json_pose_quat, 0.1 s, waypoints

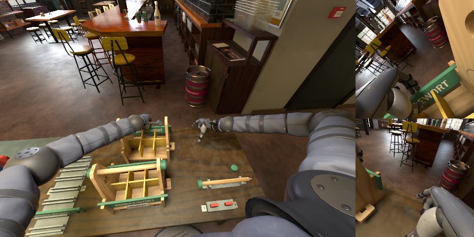R 539 -310 106, 9 44 -89, 99 -15 3, 72, tips 15 -12 123, 16 105 123, 6 43 74, -10 41 66, -21 39 59. L 663 -55 124, 13 -3 -99, -93 34 -13, 22, tips 15 -28 124, 24 -66 126, 6 -66 125, -10 -40 66, -22 -39 59. Base. Camera 125 -30 723, 65 -26 -72, -37 -93 0
{"right": {"position": [0.539, -0.310, 0.106], "rotation": [0.141, -0.735, -0.637, -0.185], "gripper": 0.072, "thumb": [0.015, -0.012, 0.123], "index": [0.016, 0.105, 0.123], "middle": [0.006, 0.043, 0.074], "ring": [-0.010, 0.041, 0.066], "little": [-0.021, 0.039, 0.059]}, "left": {"position": [0.663, -0.055, 0.124], "rotation": [0.044, -0.570, 0.819, -0.048], "gripper": 0.022, "thumb": [0.015, -0.028, 0.124], "index": [0.024, -0.066, 0.126], "middle": [0.006, -0.066, 0.125], "ring": [-0.010, -0.040, 0.066], "little": [-0.022, -0.039, 0.059]}, "base": [0.000, 0.000, 0.000]}

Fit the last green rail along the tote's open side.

{"right": {"position": [0.540, -0.309, 0.106], "rotation": [0.143, -0.734, -0.637, -0.187], "gripper": 0.071, "thumb": [0.016, -0.011, 0.124], "index": [0.016, 0.106, 0.123]}, "left": {"position": [0.663, -0.055, 0.154], "rotation": [0.046, -0.570, 0.819, -0.048], "gripper": 0.020, "thumb": [0.015, -0.029, 0.124], "middle": [0.006, -0.065, 0.125], "little": [-0.021, -0.039, 0.059]}, "base": [0.000, 0.000, 0.001]}
